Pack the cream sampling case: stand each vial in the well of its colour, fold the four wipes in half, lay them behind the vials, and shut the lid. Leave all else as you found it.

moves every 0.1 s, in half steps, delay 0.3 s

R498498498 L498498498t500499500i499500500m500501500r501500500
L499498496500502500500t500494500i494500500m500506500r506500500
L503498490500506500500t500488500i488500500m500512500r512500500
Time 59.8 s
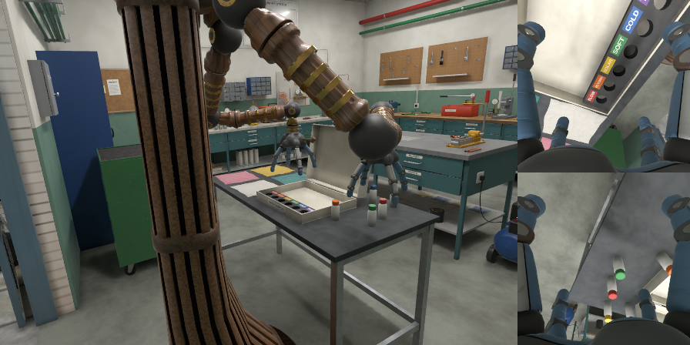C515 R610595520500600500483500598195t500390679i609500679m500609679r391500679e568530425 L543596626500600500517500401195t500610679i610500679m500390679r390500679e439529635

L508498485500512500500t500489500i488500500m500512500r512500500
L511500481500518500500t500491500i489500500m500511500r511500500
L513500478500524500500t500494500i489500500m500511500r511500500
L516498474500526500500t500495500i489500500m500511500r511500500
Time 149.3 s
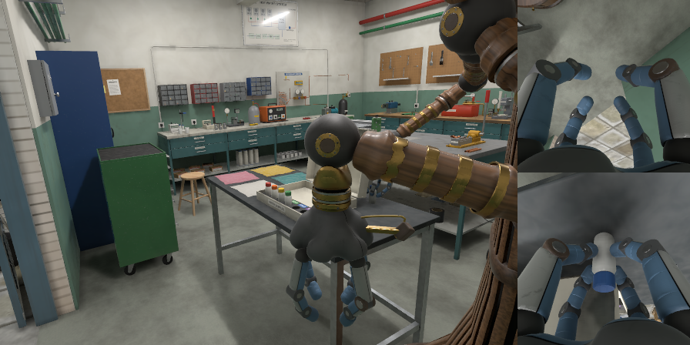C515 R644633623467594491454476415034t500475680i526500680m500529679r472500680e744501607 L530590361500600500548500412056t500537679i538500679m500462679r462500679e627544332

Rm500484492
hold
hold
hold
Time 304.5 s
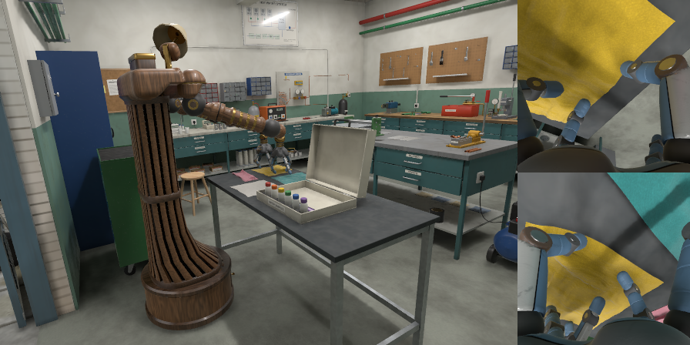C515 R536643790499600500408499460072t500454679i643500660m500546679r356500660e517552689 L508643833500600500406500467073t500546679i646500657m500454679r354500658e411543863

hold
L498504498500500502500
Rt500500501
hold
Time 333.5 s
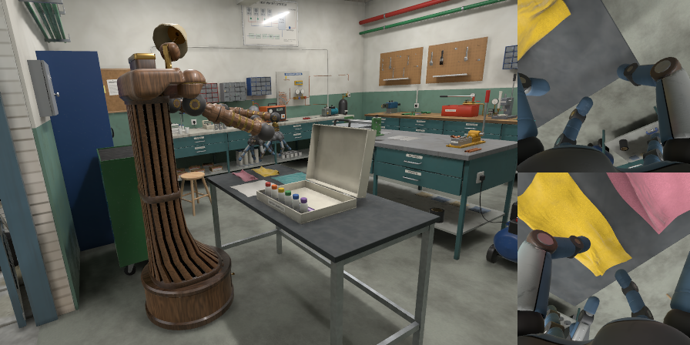C515 R494622807500600500448500585060t500460679i646500657m500540679r356500660e509559705 L532622846500600500439500579060t500540679i646500657m500460679r356500660e429532853

B501495491
B502487476
B502478459
B503471446
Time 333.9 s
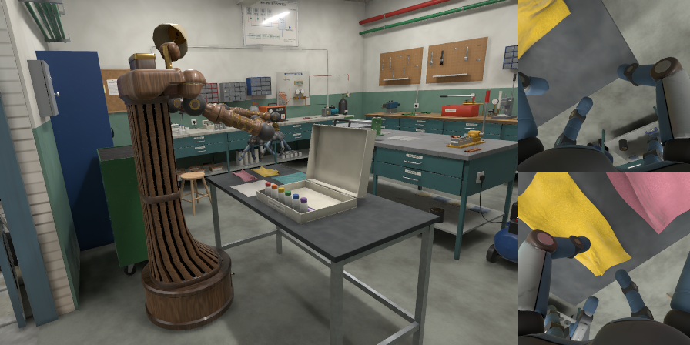C515 R494622807500600500448500585060t500460679i646500657m500540679r356500660e509559704 L532622846500600500439500579060t500540679i646500657m500460679r356500660e429532853

B503467438
R499498496 B503465435
B503466438
B503471445
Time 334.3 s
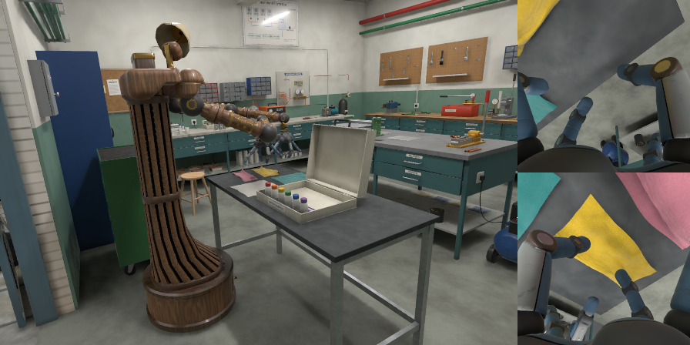C515 R510622785500600499458501591060t500460679i646500657m500540679r356500660e513559681 L552622820500600499448501585060t500540679i646500657m500460679r356500660e450532837

B502477456
L495498503 B501485471
B500494488
hold
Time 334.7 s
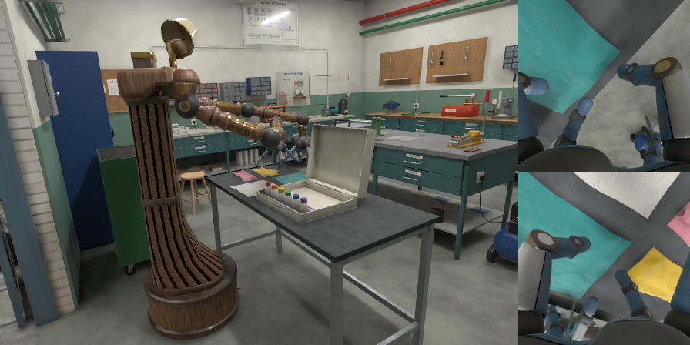C515 R530622744500600500475500597060t500460679i646500657m500540679r356500660e513559642 L577622770500600501465499594060t500540679i646500657m500460679r356500660e481532808

hold
hold
hold
hold
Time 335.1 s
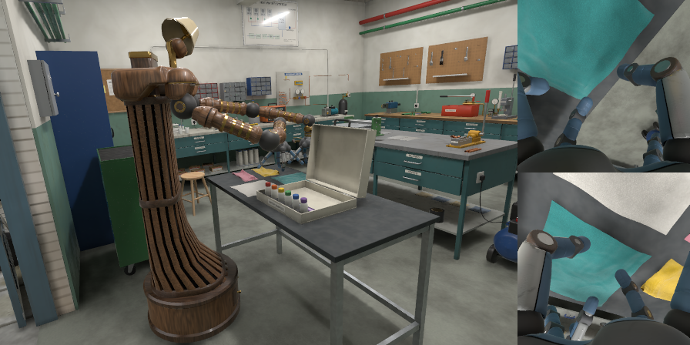C515 R533622732500600501480499598060t500460679i646500657m500540679r356500660e511560631 L582622756500600501470499595060t500540679i646500657m500460679r356500660e488532798

hold
hold
hold
R498504500 L498504500
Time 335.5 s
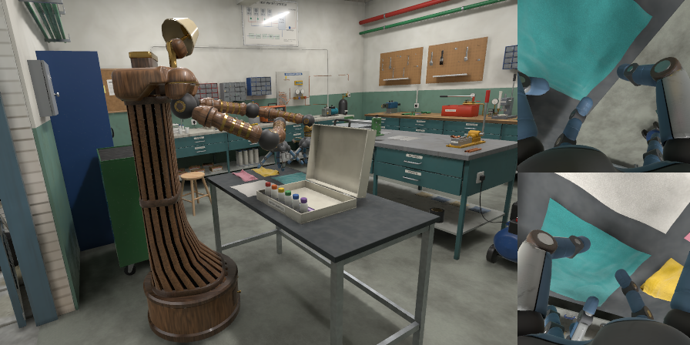C515 R533622733500600500481500598060t500460679i646500657m500540679r356500660e511559631 L582622756500600500470500595060t500540679i646500657m500460679r356500660e488532798

R500512500500498500500 L498512500
R500524500 L500522500
R500530500500498500500 L500528500
R500536500500496500500 L500536500
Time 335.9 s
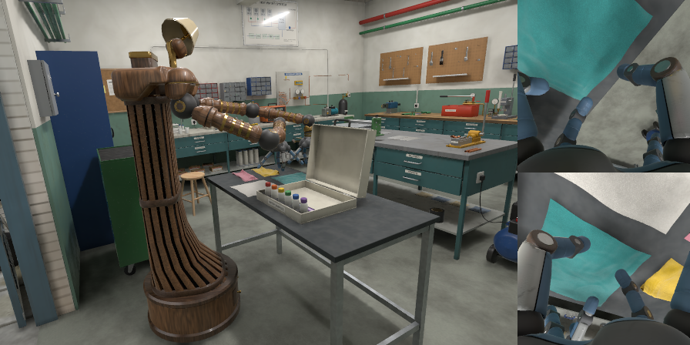C515 R533622733500600500480500598060t500460679i646500657m500540679r356500660e511560631 L582622756500600500470500595060t500540679i646500657m500460679r356500660e488532798

R500540500500496498500 L502540500
R500542500500496498500 L502540500
R502540500500496500500 L502538502
R502538502502496500500 L500536502e508516475
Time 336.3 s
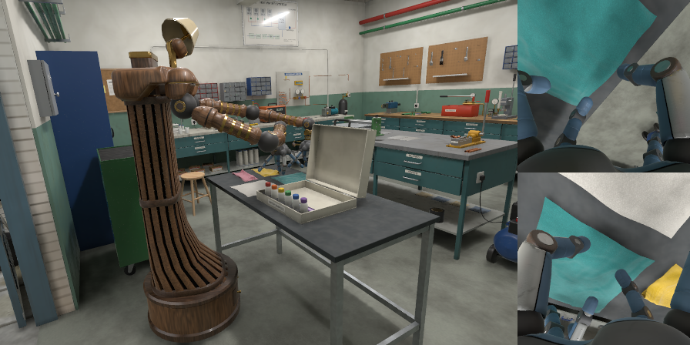C515 R534629734499600500478500598060t500460679i646500657m500540679r356500660e510562632 L583629757500600500470500595060t500540679i646500657m500460679r356500660e488536796

R500534502 L500530500500502498500
R498524500500498498500 L500522500
R500514500500498498500e501498506 L498514500
R500506500 L498506500500500500500
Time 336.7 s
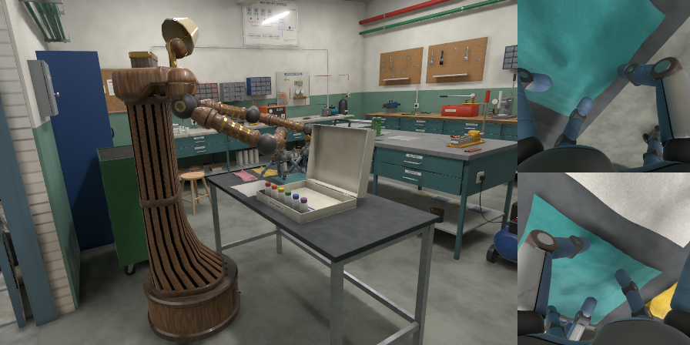C515 R535638734499600500475500597060t500460679i646500657m500540679r356500660e508566633 L583638757500600500470500595060t500540679i646500657m500460679r356500660e488541793

R498500498
hold
hold
hold
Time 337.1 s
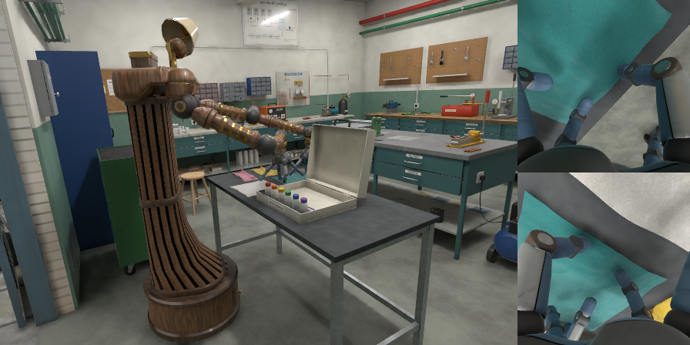C515 R535642735500600500474500597060t500460679i646500657m500540679r356500660e508567634 L584642758500600500471500596060t500540679i646500657m500460679r356500660e488543792

hold
L497498495
R498498498
hold
L498496498
hold
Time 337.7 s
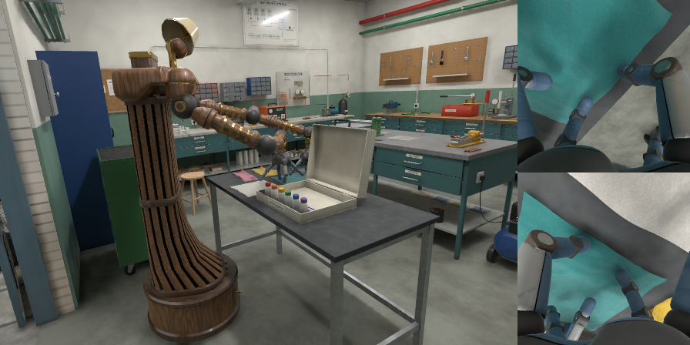C515 R535642734500600500474500597060t500460679i646500657m500540679r356500660e508567633 L584642758500600500471500596060t500540679i646500657m500460679r356500660e489543792

hold
R500500498
R500502498 L496502499
R498504498 L498504500
R496504497 L498504500
R496506497 L498504498
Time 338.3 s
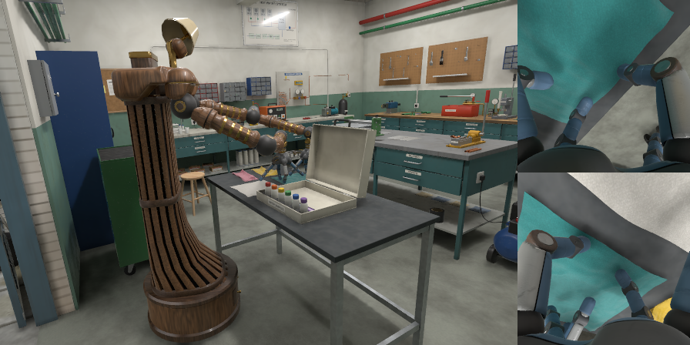C515 R535643734500600500474500597060t500460679i646500657m500540679r356500660e508567633 L584642757500600500471500596060t500540679i646500657m500460679r356500660e489543791

hold
R498504500
L496504499
hold
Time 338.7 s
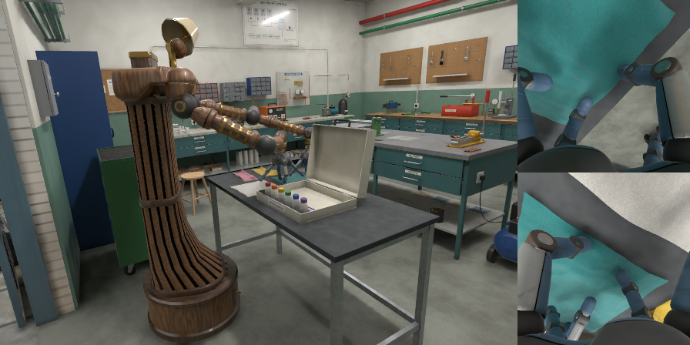C515 R535643734500600500474500597060t500461679i646500657m500540679r356500660e507567633 L584643757500600500471500596060t500540679i646500657m500461678r356500660e489543791

Rm499500501 Lm500499501
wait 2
Rt500505500m500496500 Lt500495500m500504501r498500498
Rm500495500
hold
Rt500500499m500494500 Lt500495500m501500500
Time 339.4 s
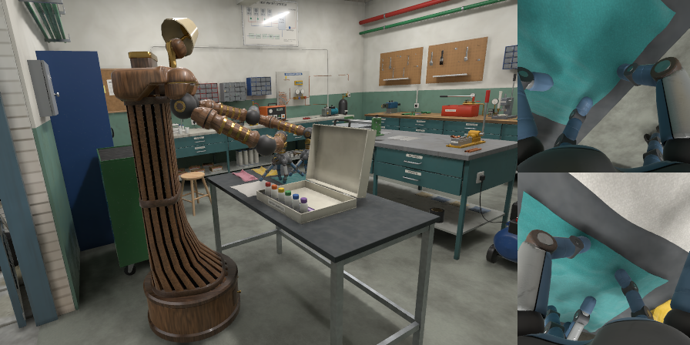C515 R535643734500600500474500597059t500460679i646500657m500539679r356500660e507567634 L584643757500600500471500596060t500540679i646500657m500460678r356500660e489543791

Rt500498500 Lt500495500m500499500
Rm500494500 Lt500495500
R499504496t500505498i499500501m500493497r498500498 Lt500495500
Rt500514495i494500505m500482492r502500501 Lt500494500
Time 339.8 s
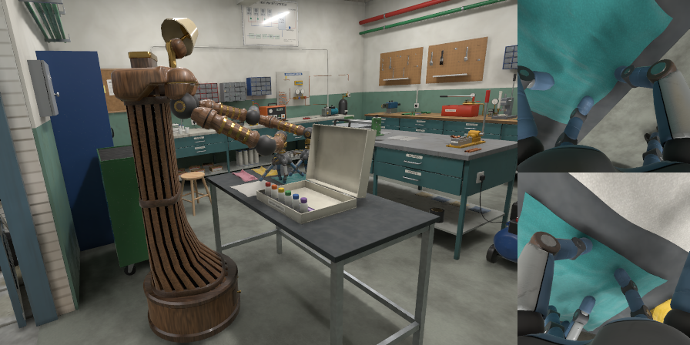C515 R535643734500600500474500597055t500463679i646500657m500538679r356500660e507567634 L584643757500600499471501596053t500535679i646500657m500462679r357500661e488543791

Rt500521491i492500506m500472486r506500505 Lt500494500m500501500
Rt500518492i492500506m500476487r508500506 Lt500493499
R498500498t500512495i492500506m500484492r507500505 Lt500493499
R498502498i492500506m500493498r505500503 L496504497t500493499
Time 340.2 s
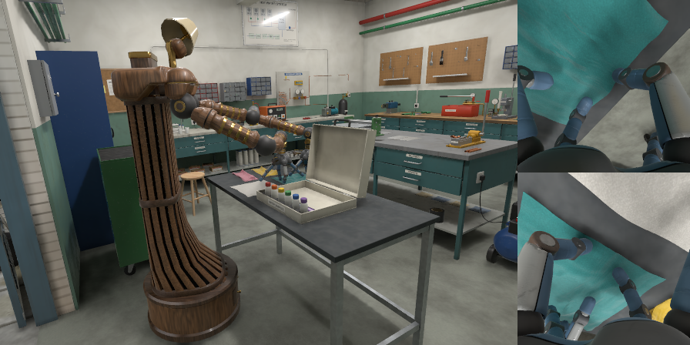C515 R535643735500600501474499597044t500467677i645500658m500530677r357500661e507567633 L584643758500600499471501596051t500530680i646500657m500460679r357500661e488543791

Rt500504500i492500505r501500501 Lt500494500
R498502498t500504500i492500505m500497501r499500499 Lt500494500
R498502498t500507499i492500505m500493499 Lt500494499
R498504500t500510498i492500505m500491498 Lt500493499
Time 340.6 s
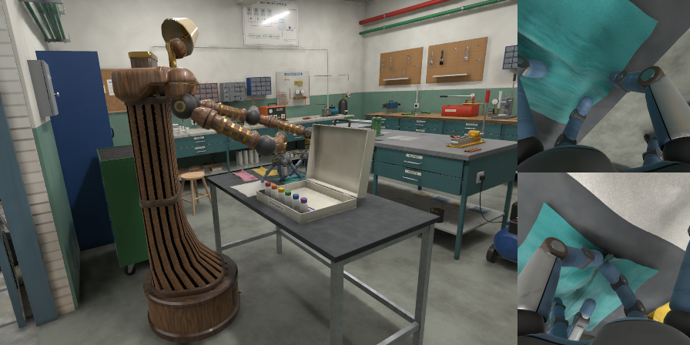C515 R535644734500600500474500597001t500486670i633500667m500506666r373500672e507568633 L584643757500600500471500596042t500522679i646500657m500461679r357500661e489543791

R498504500t500512497i492500504m500490497 L498506498t500494499
Rt500514495i491500504m500488496 Lt500495500m500499500
Rt500515494i493500504m500486494r495500497 Lt500495500
Rt500516492m500485492 Lt500495500
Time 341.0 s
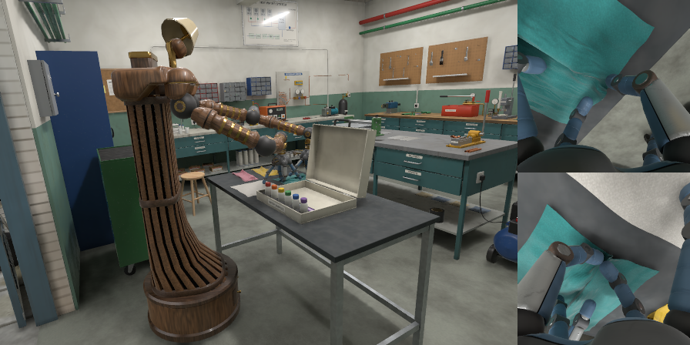C515 R535644734500600500474500597000t500486673i625500672m500504668r376500674e507568634 L584643757500600500471500596036t500516679i646500657m500461679r357500661e489543791

R498508500t500517491m500484491 Lt500495500
R498508500t500517490 Lt500494499
R498506500i499500500 Lt500493499
R498504502 Lt500492500
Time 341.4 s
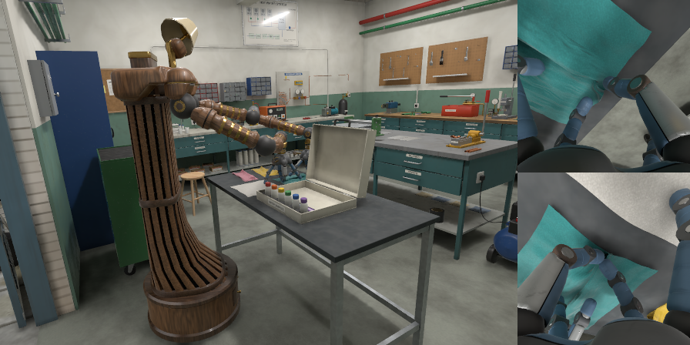C515 R535644734500600500474500597000t500488676i617500677m500504671r374500673e507568633 L584643758500600500471500596032t500512679i646500657m500460679r357500661e489543791

Lm500501500
L497506495t500491494i496500503m500513496r499500499
Rm500485489 L497506493t500484487i493500506m500524490r502500502
R500500498t500497503i530500481m500509507r483500486 L498498498500500500500t500481484i492500506m500529486r506500505
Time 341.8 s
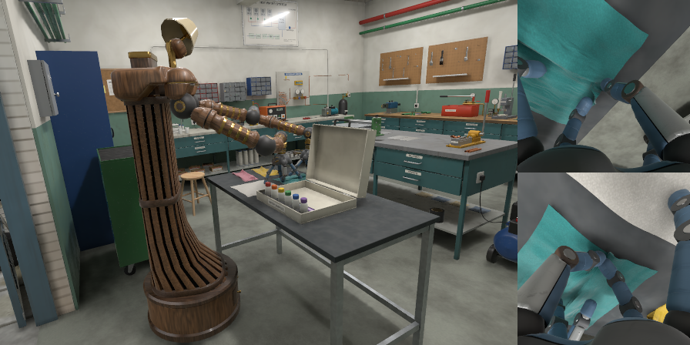C515 R535644734500600500474500597000t500490676i616500677m500502672r371500671e507568634 L584643758500600500471500596026t500506681i646500657m500460679r357500661e489543791

Rt500500503m500507507 Lt500487491i492500506m500521490r508500506
R498500498i525500483m500506506 L498494502t500490495i492500506r509500507
Rt500503501m500502504 Li492500505r507500505
Rt500505500m500500503 Lt500489495i492500505m500517492r507500504
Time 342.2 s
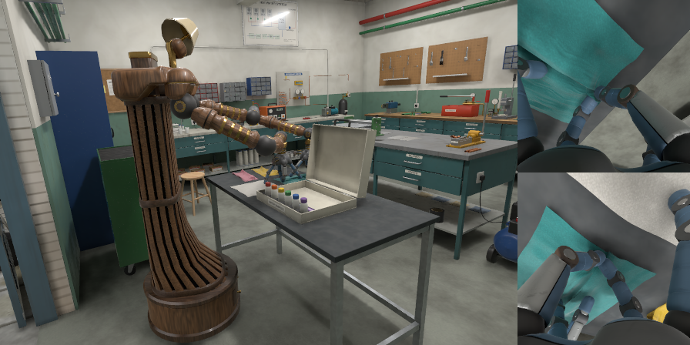C515 R535644734500600500474500597000t500490677i621500675m500503673r369500670e507568634 L584644757500600500471500596000t500494672i641500662m500475673r360500663e489544790

Rt500506500m500499504 Li492500505m500518491r504500502
Rt500507500m500497503 Lt500489494i492500505r504500503
R498508498t500509498m500495501 Lt500489493i492500505m500520489r507500504
R498510498t500515491i498500502m500486493r497500497 Li491500504r506500504
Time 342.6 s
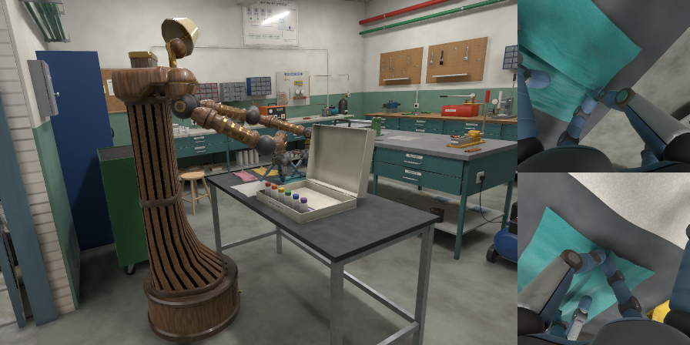C515 R535643734500600500474500597000t500491680i645500658m500505677r360500663e507567634 L584643758500600500471500596000t500492673i631500669m500474675r370500670e489543791

R498510498t500524485i494500505m500474484r501500500 Li492500504r499500499
R498508498t500529481i490500508m500468478r504500503
R498506498i491500507m500469479r505500504
Ri492500506r504500503
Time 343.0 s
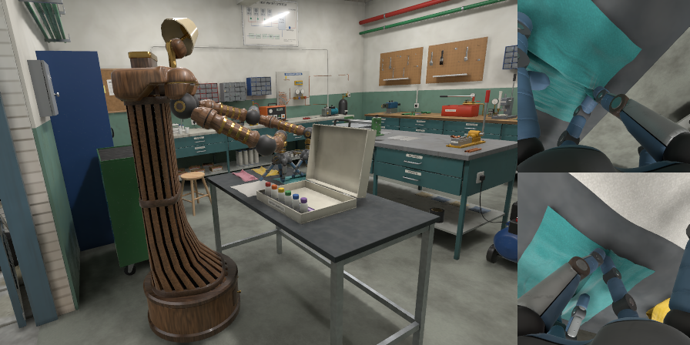C515 R535642734500600500474500597000t500490683i645500658m500503680r360500663e508567633 L584643758500600500471500596000t500491674i621500674m499474675r378500676e489543791

Ri492500506r503500502
Ri492500505
Ri492500505r502500501
Rr502500501
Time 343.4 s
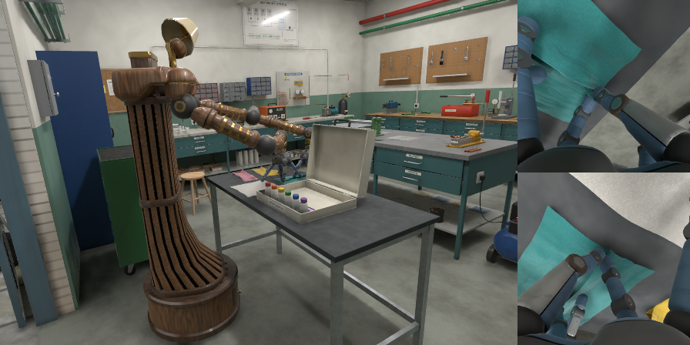C515 R535642734500600500474500597000t500489683i635500666m500501680r368500669e508567633 L584643758500600500471500596000t500492675i616500677m500474675r376500674e489543791

R498502498t500526484i499500501m500474482r501500500
R498492498t500508492i508500495m500495494r493500495 L496496499
R498480498t500484497i514500490m500523500r487500490 L496492499
R496474499t500480496m500536500r486500489 L496488499
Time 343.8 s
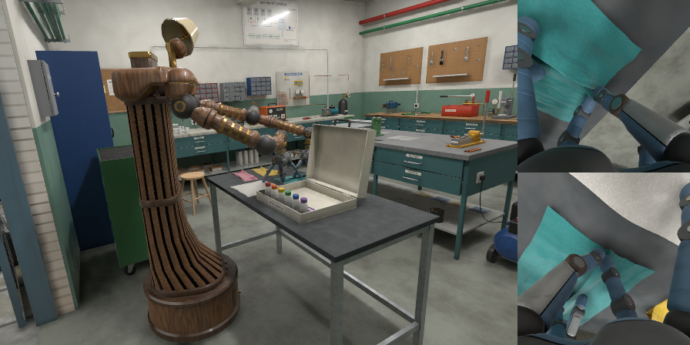C515 R535642734500600500474500597000t500489683i626500672m500501680r371500671e508567633 L584643758500600500471500596000t500492675i616500677m500474675r376500674e489543791

R496474499t500477499i511500491m500534501r488500490 L496486499
R498478500t500484500i509500492m500523501 L496486501
R498486500t500492500m500510500 L496486501
R498494500i504500497 L494486499
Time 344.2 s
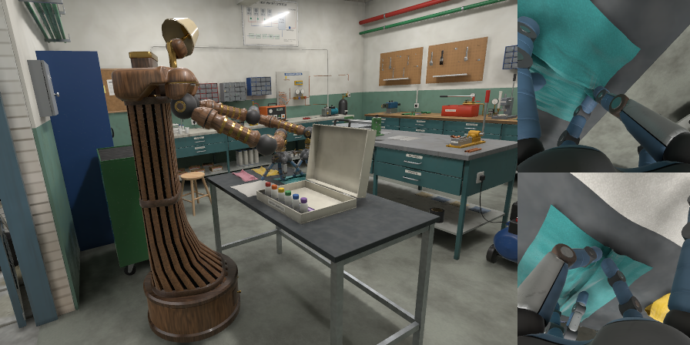C515 R535639734500600500474500597017t500478679i637500665m500515678r361500663e508566633 L584642758500600500471500596000t500492675i616500677m500474675r376500674e488543792

R498498500 L494484499
L496484501
R496498499 L496484501
L494486501
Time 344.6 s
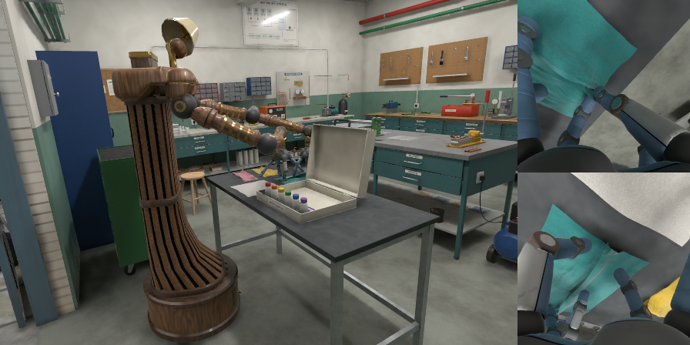C515 R535636735500600500474500597055t500463679i646500657m500537679r354500658e509565633 L583639759500600500471500596000t500492675i616500677m500474675r376500674e488541794

L494486501
R498500500 L496484499
L496484499
R498498500 L496486499
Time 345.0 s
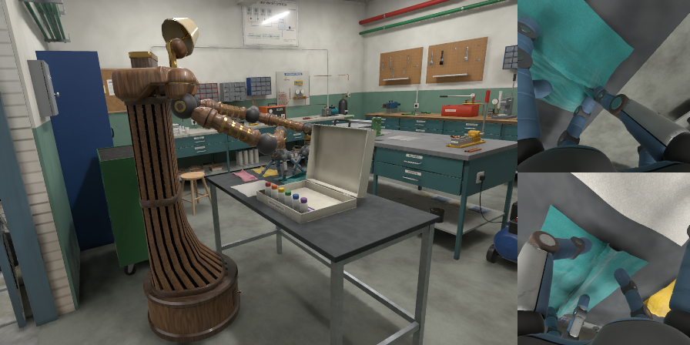C515 R534636735500600500474500597055t500463679i646500657m500538679r354500657e509565633 L582636759500600500471500596000t500492675i616500677m500474675r376500674e487540796

L496488499
L498492500
L498494500
hold
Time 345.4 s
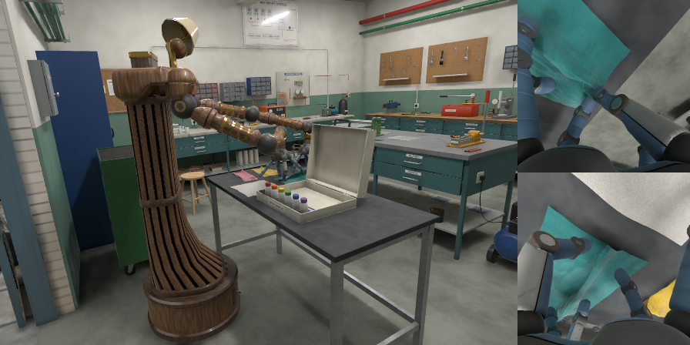C515 R534636735500600500474500597055t500463679i646500657m500538679r354500657e509565634 L582634760500600500471500596000t500492675i616500677m500474675r376500674e487539797

hold
hold
hold
hold
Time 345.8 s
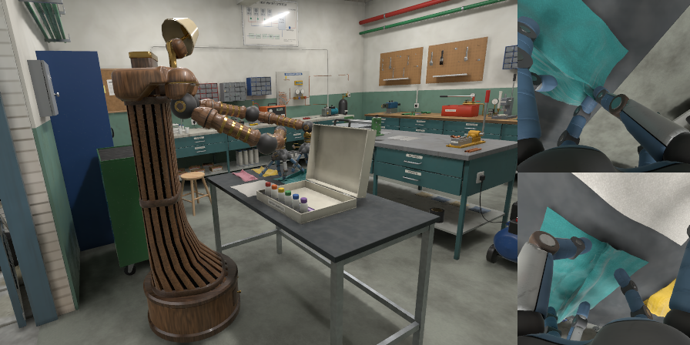C515 R534636735500600500474500597055t500463679i646500657m500538679r354500657e509565634 L582633760500600500471500596000t500492675i616500677m500474675r376500674e487538797

R496498499 L496498499
hold
L496498499
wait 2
L498498498
R498500498t500503500m500497500
R500504498t500502499m500497499
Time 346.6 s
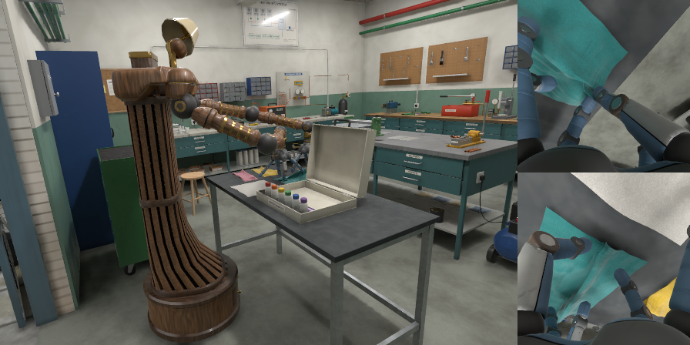C515 R534636735500600500474500597056t500463679i646500657m500538679r354500657e509565634 L582633760500600500471500596000t500492675i616500677m500474675r376500674e487538798

R500508498t500508497i498500502m500488496r503500503 L496498497
R502512498t500503500i499500500m500497500r499500500 L494498497
R504518499t500506498i498500501m500491497r502500502 L494498497
R504520499t500498502i501500499m500503502r499500499 L494498497
R505520497500500500500t500503499i503500497m500495498r501500501 L495498495
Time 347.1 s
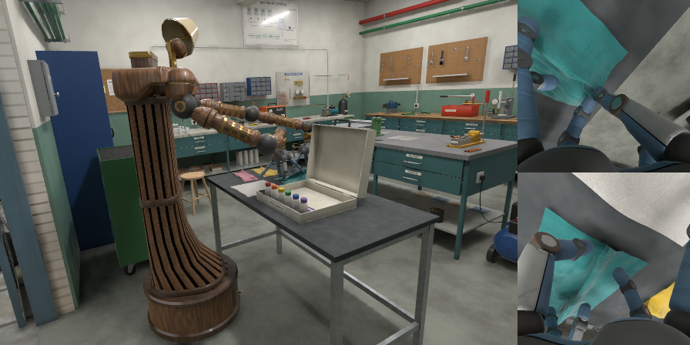C515 R535637735500600500474500597044t500468677i646500658m500531677r355500658e508565634 L582633760500600500471500596000t500492675i616500677m500474675r376500674e487539798

R503516496t500498502i503500497m500504502r499500499 L495496495
R500510498i505500496r499500499
R500504498
Ri505500496
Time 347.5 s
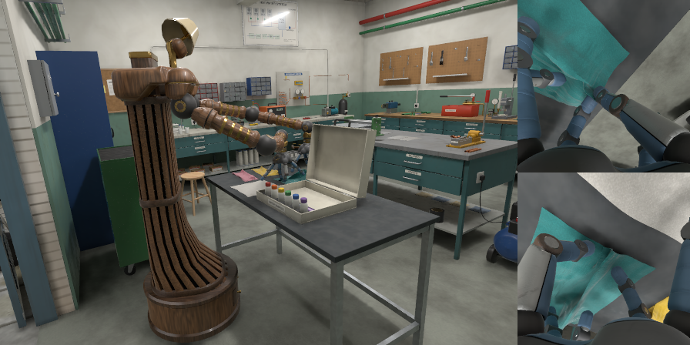C515 R536643735500600500474500597039t500470678i641500662m500529677r355500658e507567635 L581633759500600500471500596000t500492675i616500677m500474675r376500674e486539799

Rt500498500i504500496
Ri502500498m499502501
Rt500497500m499503501
Rt500498501
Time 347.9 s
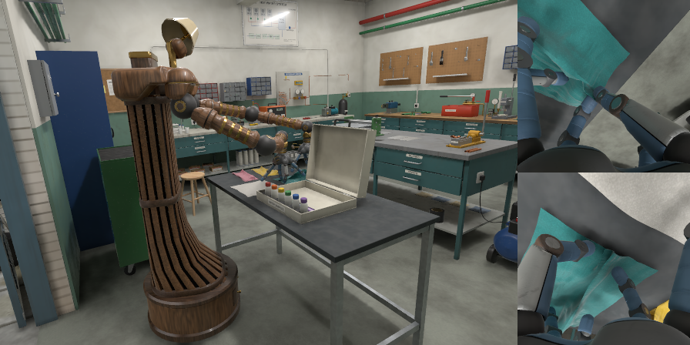C515 R536643735500600500474500597043t500469679i645500659m501531678r354500658e507568635 L581633759500600500471500596000t500492675i616500677m500474675r376500674e486539799

L496498497
Rm499503502
R498502498m499503502
Rm499503502
Rm499504502
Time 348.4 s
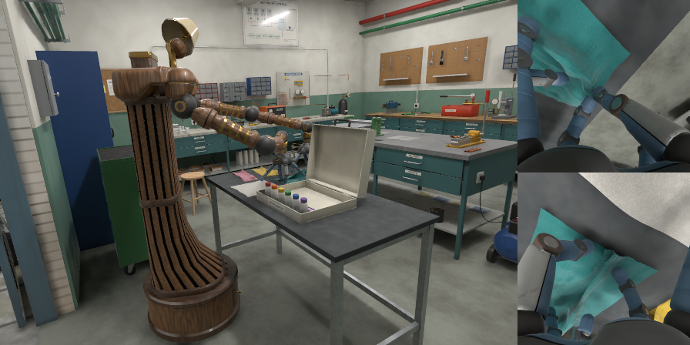C515 R536643735500600500474500597045t500467679i646500658m500532678r354500658e507568635 L581633759500600500471500596000t500492675i616500677m500474675r376500674e486539799

hold
R498504500m498504502
Rm498505502
hold
R498504498
Rm498506502
Rt500501500m498502501
Rt500505500m499497501
Rm499496500
Rt500505500
Rt500505500m499500500
Rt500505500
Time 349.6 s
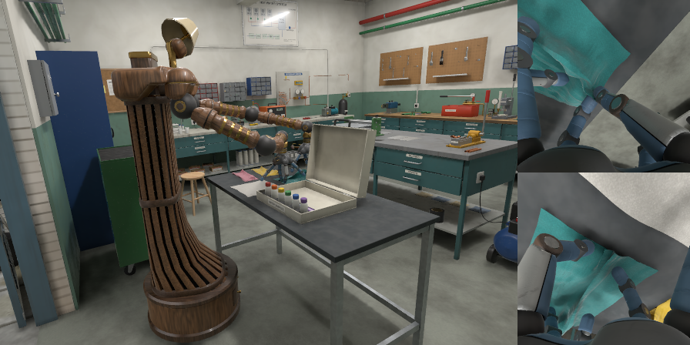C515 R536643735500600500474500597044t500468679i646500658m500532679r354500658e507568635 L581633759500600500471500596000t500492675i616500677m500474675r376500674e486539799

R498502498t500506500
Rt500507499
R498504498t500506499
Rt500507499
Rt500505500
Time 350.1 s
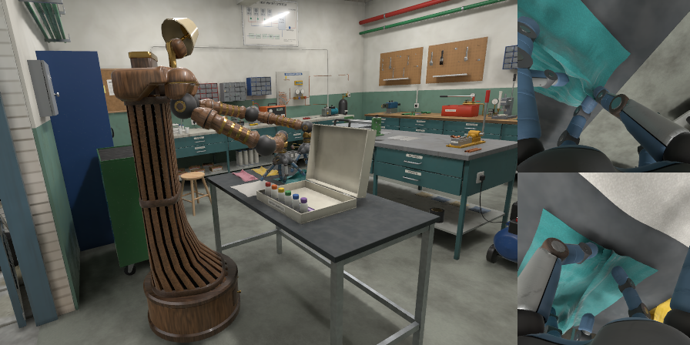C515 R536643735500600500474500597036t500476680i646500658m500531679r354500657e507568635 L581633759500600500471500596000t500492675i616500677m500474675r376500674e486539798

Rt500505500
Rt500505500
R498504500t500506499
Rt500507499
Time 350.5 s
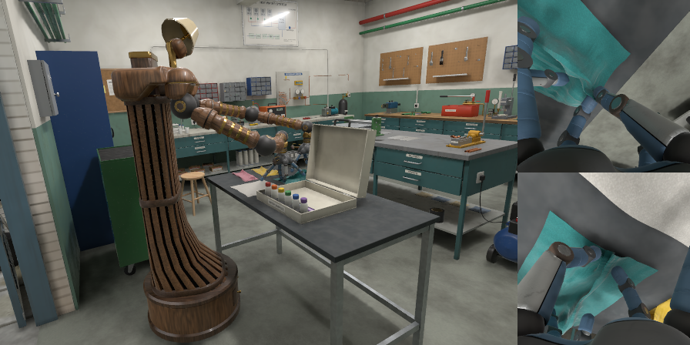C515 R536643735500600500474500597030t500482679i646500658m500531679r354500657e507568635 L581633759500600500471500596000t500492675i616500677m500474675r376500674e486539799

Rt500507499
Rt500506499
Rt500506499
Rt500506499
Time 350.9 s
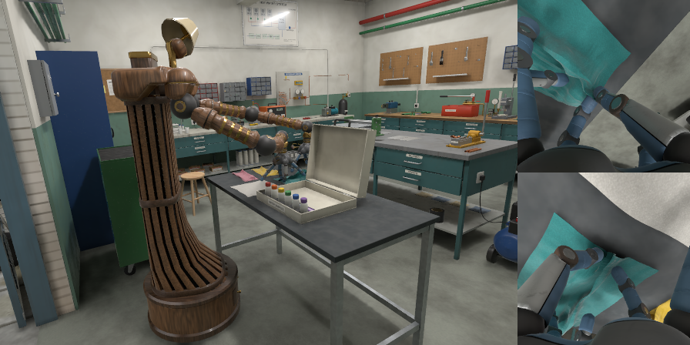C515 R536643735500600500474500597024t500487679i646500658m500531679r354500657e507568635 L581633759500600500471500596000t500492675i616500677m500474675r376500674e486539798

Rt500505500
Rt500506501
Rt500508498i499500501m500492497r501500501
Rt500513491i494500505m500480491r507500506
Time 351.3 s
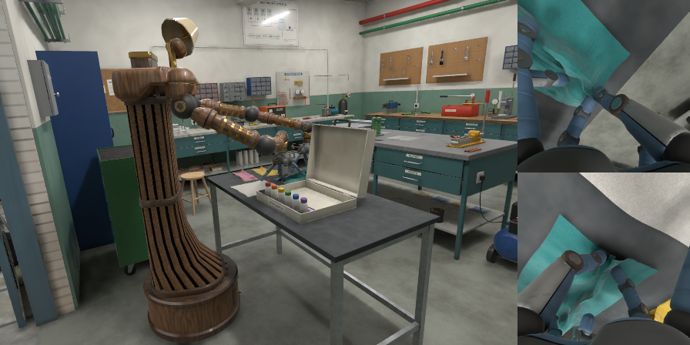C515 R536643735500600500474500597018t500492679i646500658m500530679r354500657e507568635 L581633759500600500471500596000t500492675i616500677m500474675r376500674e486539799

R496504501t500520484i493500506m500471485
Ri492500506m500474486r508500506
R498502500i492500506m500480489r508500506
Ri492500506r508500506
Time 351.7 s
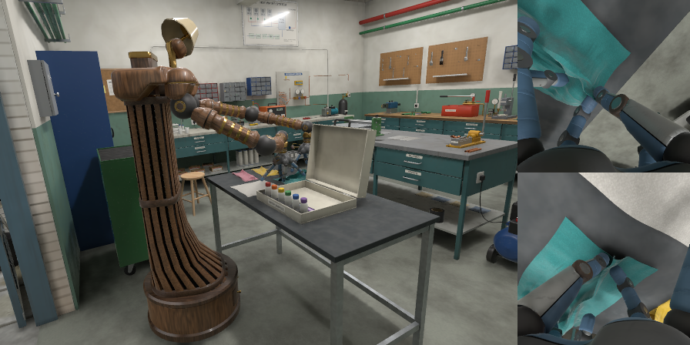C515 R536643735500600500474500597007t500499679i645500659m500526677r356500659e507568635 L581633759500600500471500596000t500492675i616500677m500474675r376500674e486539798

R496502497i492500505r508500505
Ri492500505r508500505
Ri492500505r508500505
Ri492500505r508500505
